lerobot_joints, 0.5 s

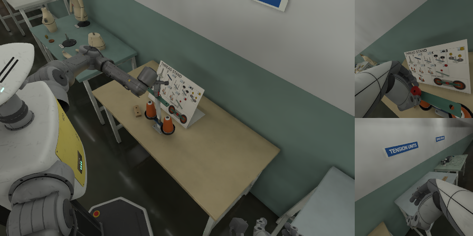R joints -3 80 18 134 56 -62 106, 564 -427 638, 51 57 -65, 74 -67 0, 36, tips 14 24 134, 26 77 136, 7 77 135, -11 43 71. L joints 26 67 -47 128 32 -108 123, 513 424 329, 0 0 -100, -38 -92 0, 21, tips 15 -30 134, 25 -67 135, 6 -68 135, -11 -44 66. Torso joints 926. Base. Camera 307 -472 1192, 22 60 -77, 94 -35 0
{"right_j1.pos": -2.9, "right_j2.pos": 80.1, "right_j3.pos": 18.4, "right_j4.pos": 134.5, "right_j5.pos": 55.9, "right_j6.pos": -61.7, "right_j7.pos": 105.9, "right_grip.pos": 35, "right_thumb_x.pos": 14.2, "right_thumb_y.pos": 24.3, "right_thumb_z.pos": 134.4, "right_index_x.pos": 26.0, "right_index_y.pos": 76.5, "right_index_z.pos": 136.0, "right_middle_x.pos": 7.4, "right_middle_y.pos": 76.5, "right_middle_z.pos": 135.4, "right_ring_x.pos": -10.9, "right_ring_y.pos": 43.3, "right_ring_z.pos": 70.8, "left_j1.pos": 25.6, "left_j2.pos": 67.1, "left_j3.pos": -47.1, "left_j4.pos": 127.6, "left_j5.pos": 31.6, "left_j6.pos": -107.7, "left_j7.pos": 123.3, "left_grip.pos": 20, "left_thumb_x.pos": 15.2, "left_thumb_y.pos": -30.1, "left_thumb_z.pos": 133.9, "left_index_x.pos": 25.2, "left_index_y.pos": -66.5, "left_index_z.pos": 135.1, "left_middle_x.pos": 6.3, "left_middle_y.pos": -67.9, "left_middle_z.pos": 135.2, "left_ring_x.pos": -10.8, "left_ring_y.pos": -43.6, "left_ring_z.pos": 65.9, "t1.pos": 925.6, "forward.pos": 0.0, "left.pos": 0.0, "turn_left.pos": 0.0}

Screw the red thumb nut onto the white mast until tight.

{"right_j1.pos": -3.0, "right_j2.pos": 80.1, "right_j3.pos": 18.6, "right_j4.pos": 134.6, "right_j5.pos": 55.9, "right_j6.pos": -61.8, "right_j7.pos": 105.9, "right_grip.pos": 35, "right_thumb_x.pos": 14.3, "right_thumb_y.pos": 23.6, "right_thumb_z.pos": 134.4, "right_index_x.pos": 25.9, "right_index_y.pos": 76.6, "right_index_z.pos": 135.9, "right_middle_x.pos": 7.4, "right_middle_y.pos": 76.2, "right_middle_z.pos": 135.4, "right_ring_x.pos": -10.9, "right_ring_y.pos": 43.3, "right_ring_z.pos": 70.9, "left_j1.pos": 22.0, "left_j2.pos": 75.6, "left_j3.pos": -49.4, "left_j4.pos": 130.6, "left_j5.pos": 25.9, "left_j6.pos": -87.7, "left_j7.pos": 107.8, "left_grip.pos": 6, "left_thumb_x.pos": 17.2, "left_thumb_y.pos": -57.1, "left_thumb_z.pos": 124.4, "left_index_x.pos": 23.3, "left_index_y.pos": -54.3, "left_index_z.pos": 130.9, "left_middle_x.pos": 5.8, "left_middle_y.pos": -54.9, "left_middle_z.pos": 129.9, "left_ring_x.pos": -10.9, "left_ring_y.pos": -45.2, "left_ring_z.pos": 61.0, "t1.pos": 925.8, "forward.pos": 0.0, "left.pos": 0.0, "turn_left.pos": 0.0}
